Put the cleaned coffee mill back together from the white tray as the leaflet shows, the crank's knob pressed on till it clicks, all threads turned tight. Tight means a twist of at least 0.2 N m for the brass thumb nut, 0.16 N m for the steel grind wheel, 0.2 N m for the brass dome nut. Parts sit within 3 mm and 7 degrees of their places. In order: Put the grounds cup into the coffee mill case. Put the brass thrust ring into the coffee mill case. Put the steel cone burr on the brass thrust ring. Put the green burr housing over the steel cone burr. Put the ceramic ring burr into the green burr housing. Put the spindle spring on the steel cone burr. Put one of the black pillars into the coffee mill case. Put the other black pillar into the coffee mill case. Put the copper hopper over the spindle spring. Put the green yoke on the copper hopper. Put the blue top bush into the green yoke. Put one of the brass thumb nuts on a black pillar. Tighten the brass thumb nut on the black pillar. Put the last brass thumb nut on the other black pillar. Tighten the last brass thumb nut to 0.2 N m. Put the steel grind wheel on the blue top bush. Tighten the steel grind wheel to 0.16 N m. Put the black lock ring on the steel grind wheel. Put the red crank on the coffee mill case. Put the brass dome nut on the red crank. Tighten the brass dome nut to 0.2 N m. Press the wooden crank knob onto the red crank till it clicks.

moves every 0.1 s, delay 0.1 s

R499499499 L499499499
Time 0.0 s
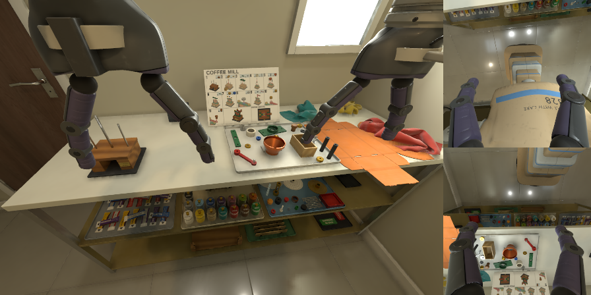C538 R554538306500600500400500493126t500426646i500574647e584476259 L476533286500600500600500508126t500575646i500426647e436473246 E496538

R499497499 L499497499
R499491498e499493500 L499492498e500492497
R500484498e499485500 L499484498e498483495
R500477498e499479500 L499477498e499477494
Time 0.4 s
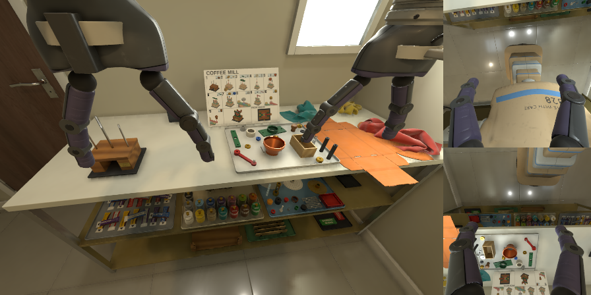C538 R554538306500600500400500493126t500426646i500574647e584477259 L476532286500600500600500507126t500575646i500426647e437474245 E496538

R499473498e494477499 L500473498e503476492
R499471499e492477499 L499472499e505476492
R499473499e494477499 L499473499e503477494
R499476499e497478501 L499476499e500477497
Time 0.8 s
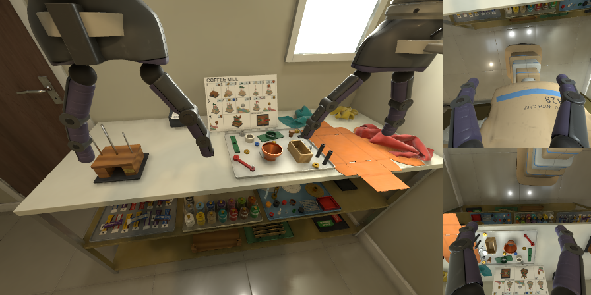C538 R554536307500600500400500493126t500426646i500574647e582476260 L476531288500600500600500507126t500575646i500426647e437474243 E496538

R499478499e499479501 L499478499e499478499
R499477499e498479501 L499478499e500478498
R499477499e499479501 L499478499e499478499
R499478499e500479501 L499478498e499478499
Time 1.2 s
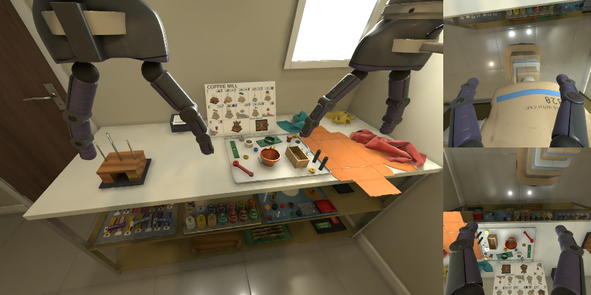C538 R554536308500600500400500493126t500426646i500574647e581476260 L476531289500600500600500508126t500575646i500426647e437473242 E496538

R499478499e500479501 L499478499e499478499
R499478499e499479501 L500478499e500478498
R499480499e501480503 L500480499e498479500
R500485499e505483504 L499485499e495481502
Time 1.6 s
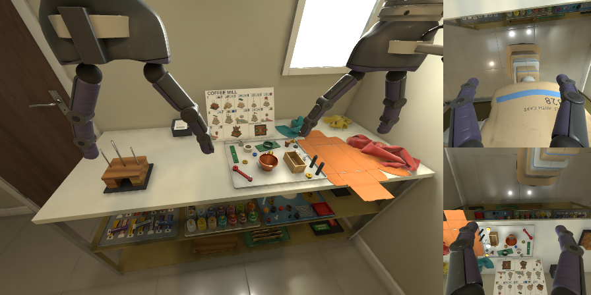C538 R554537309500600500400500493126t500426646i500574647e581476261 L476532290500600500600500508126t500575646i500426647e437473242 E496538

Le496489502
hold
R499499498
hold
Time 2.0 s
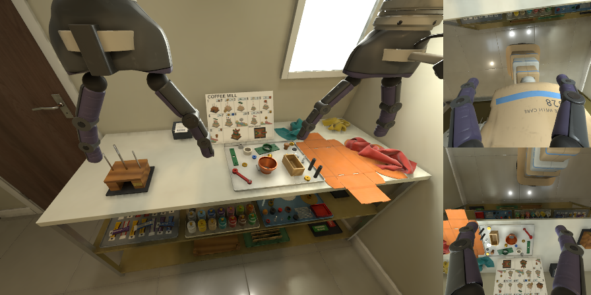C538 R554539310500600500400500493126t500426646i500574647e583476262 L476533290500600500600500507126t500575646i500426647e435472243 E496538

hold
hold
B504498505
B512495513
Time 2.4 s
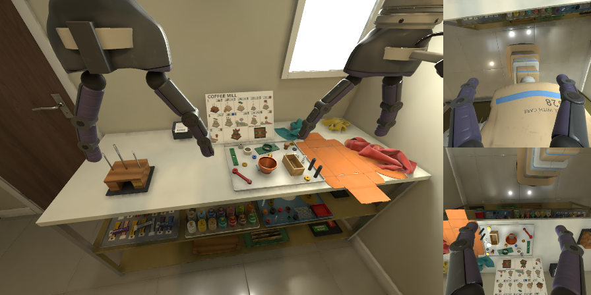C538 R554538310500600500400500493126t500426646i500574647e583476262 L476533290500600500600500508126t500575646i500426647e435472243 E496538

B521492523
B530490533
B536487540
B542485546
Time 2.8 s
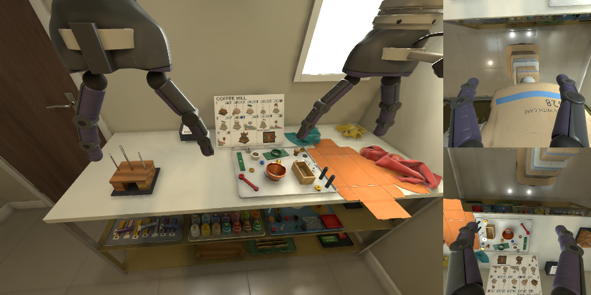C538 R554538310500600500400500493126t500426646i500574647e582476260 L476533291500600500600500508126t500575646i500426647e435472242 E496538

B545485549
B546485550
B543485548
B538486542
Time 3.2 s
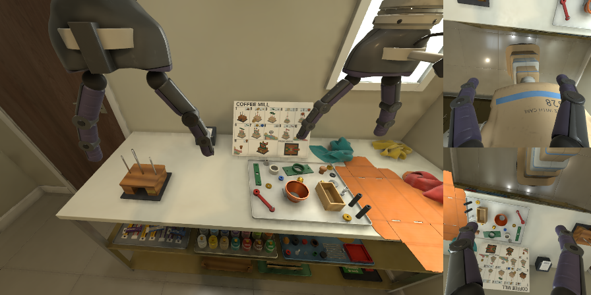C538 R554539310500600500400500493126t500426646i500574647e582476258 L476533290500600500600500508126t500575646i500426647e435472241 E496538

B534488537
B526491528
B517494519
hold
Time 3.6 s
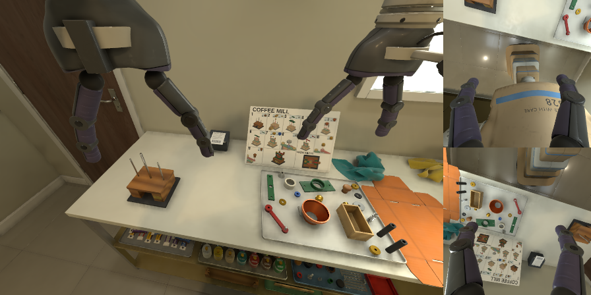C539 R554538309500600500400500493126t500426646i500574647e582476259 L476533289500600500600500508126t500575646i500426647e435472241 E496538

hold
hold
R506508501500491500500t500512500i500488500e506502501 B500500500
R514519505500481500500e515504501
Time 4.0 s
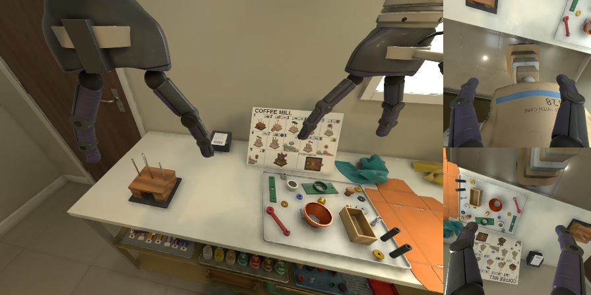C538 R554538309500600500400500491126t500426646i500573647e583476262 L476533290500600500600500507126t500575646i500426647e435472242 E496538

R521527506500473500500t500511499i500489499e525509505
R525531504500467500500t500507499i500490499
R527533503500464500500t500506500i500489500
R527534503501463500500t500506500i500488500e528517510
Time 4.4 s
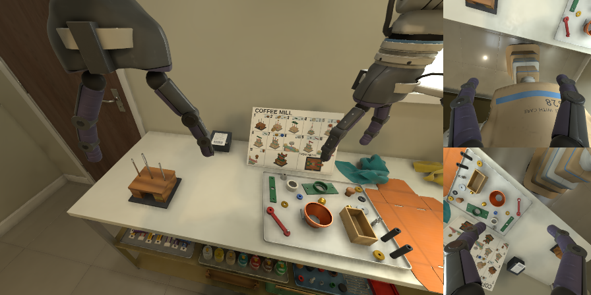C538 R564551312500600499412500452100t500441646i500557646e592479263 L476533290500600500600500508126t500575646i500426647e435472242 E496538

R526533504501464500500t500506500i500489500e529521513
R526534505500464500500t500507500i500495500e527522513
R526534505500464500500t500507500i500496500e524524512
R527534505501463500500t500500501e523524510
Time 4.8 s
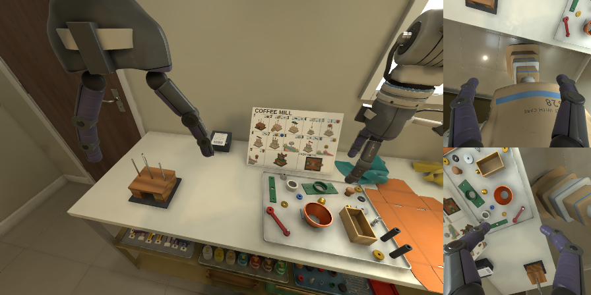C538 R575566314499600499448499414081t500449646i500547647e604487267 L476533290500600500600500508126t500575646i500426647e435472242 E496538

R526533504501464499500t500504501i500485499e522525510
R527534505501463499500t500502500i500499500
R527536505501464500500t500504499i500502500e519526508
R529537506501464500500t500503499e518527507
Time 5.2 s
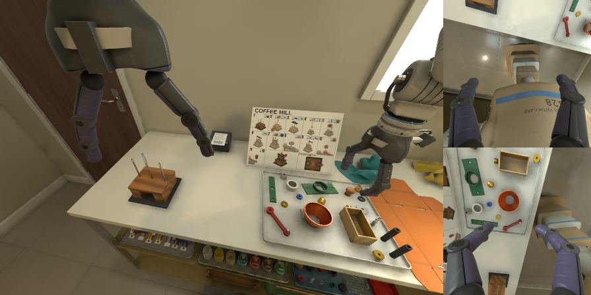C538 R587581317500600499498499400071t500452647i500540646e613497271 L476533290500600500600500508126t500575646i500426647e435472242 E496538

R531539506501464499500e518530507
R532540506501464499500t500501500e516531507
R532541507501463500500e516534506
R531541507501463500500e515536505
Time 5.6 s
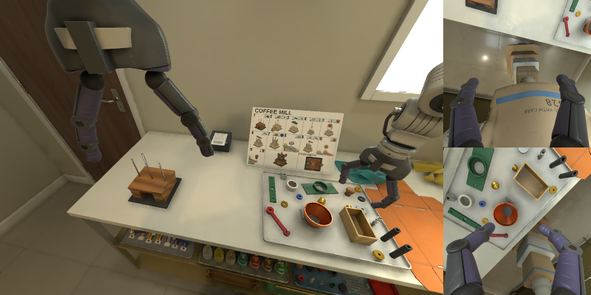C538 R600598320500600499548499412073t500455646i500544646e621510273 L476533290500600500600500508126t500575646i500426647e435472242 E496538

R532541507501464500500e512538506
R532540508501464499500e509535505
R532540508501464499500e506532505
R529537507501466500500e503530506
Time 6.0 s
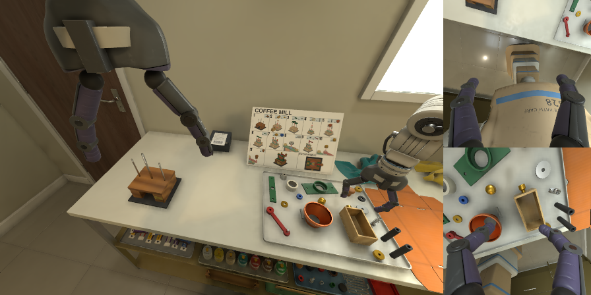C538 R614616323500600499586500448073t500455646i500545646e626524275 L476533290500600500600500508126t500575646i500426647e435472242 E496538

R523530505501473500500
R516521504502481500500
R507509502502489500500
R502501500
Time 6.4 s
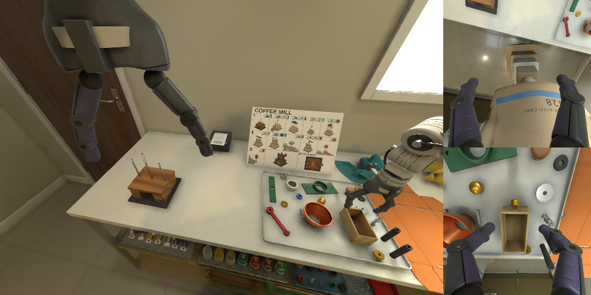C538 R623628326499600499598500481073t500455646i500545646e627533277 L476533290500600500600500508126t500575646i500426647e434472242 E496538

hold
hold
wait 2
R498497499
R497496498
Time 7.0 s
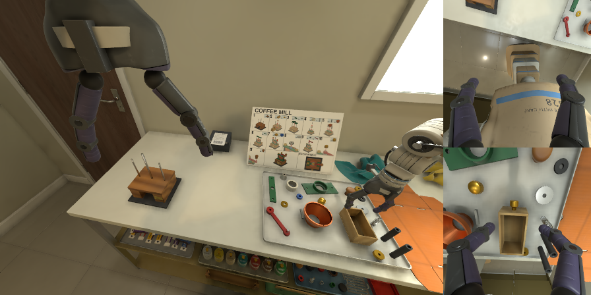C538 R623628326500600500598500483073t500455646i500545646e627534277 L476533290500600500600500508126t500575646i500426647e435472242 E496538

hold
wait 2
E496500
E476503
E446506
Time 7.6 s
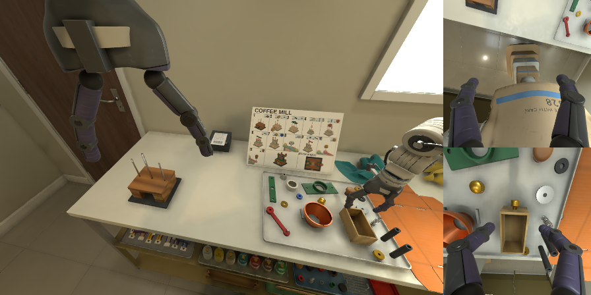C538 R622628326500600500598500483073t500455646i500545646e627534277 L476533290500600500600500508126t500575646i500426647e435472242 E496538

E414510
E397512
E400511
E423509
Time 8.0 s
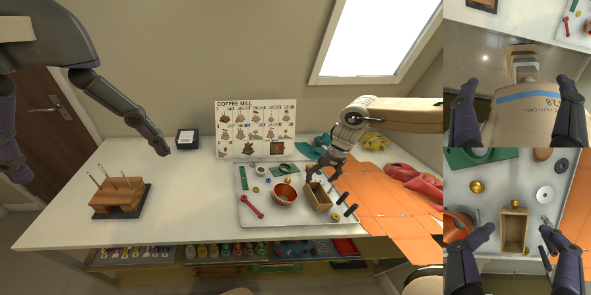C541 R583627361500600500599500516073t500455646i500545646e603533317 L456532279500600500591500540126t500575646i500426647e434471220 E476540

hold
hold
hold
hold
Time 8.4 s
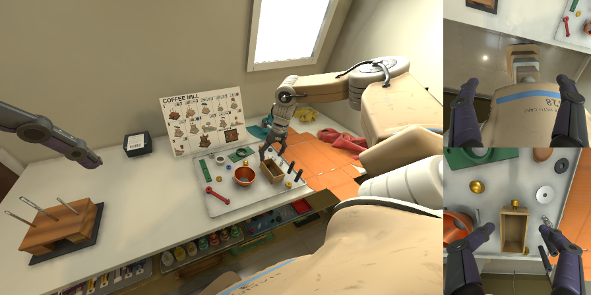C542 R554626376500600500593500536073t500455646i500545646e583532336 L447532269500600500581500558126t500575646i500426647e437470207 E465542

hold
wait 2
R500499491500501499500
R500499484500503499500
R500499481
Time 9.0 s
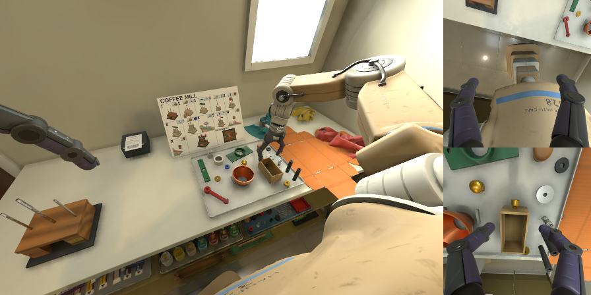C542 R553627375500600500593500536073t500455646i500545646e583532337 L447532269500600500581500559126t500575646i500426647e437470207 E464542

R500499484500502500500
R500498490
hold
hold
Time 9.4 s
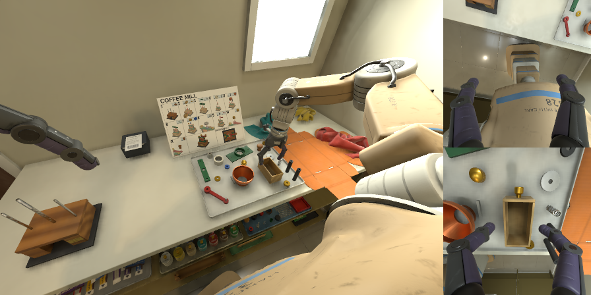C542 R553627369501600500594500533073t500455646i500545646e587533335 L447532269500600500581500559126t500575646i500426647e437470207 E464542

hold
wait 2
R501499498
hold
hold
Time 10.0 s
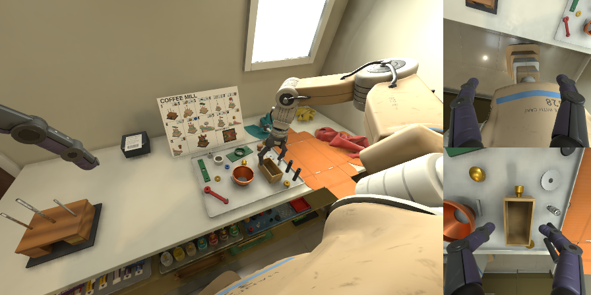C542 R554627369501600500594500533073t500455646i500545646e587533335 L447532269500600500581500559126t500575646i500426647e437470207 E464542

hold
R500507506
R500516512e489512507
R500524510500499500500e488518507
R500527504
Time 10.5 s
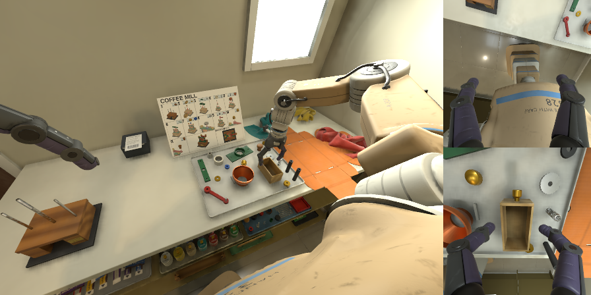C542 R554630372501600499594500533073t500455646i500545646e584535336 L447532269500600500581500559126t500575646i500426647e437470207 E464542

R500522500
R500513498
R500505498
hold
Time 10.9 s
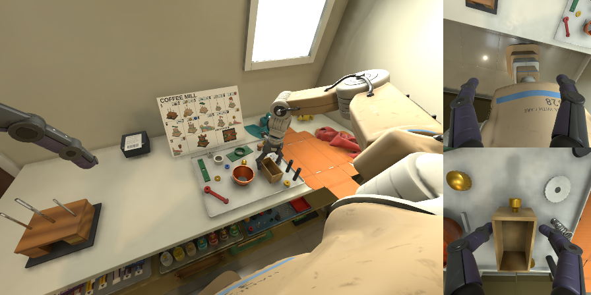C542 R554639373501600499594500534073t500455646i500545646e582540338 L447531269500600500581500559126t500575646i500426647e437470206 E464542

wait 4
R499498499
hold
hold
hold
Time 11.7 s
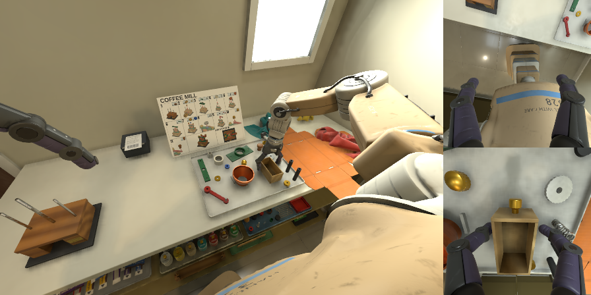C542 R554640373500600499594500534073t500455646i500545646e582540338 L447531269500600500581500559126t500575646i500426647e437470206 E464542

R501498497501500500500
R501498495
R501498495
hold
hold
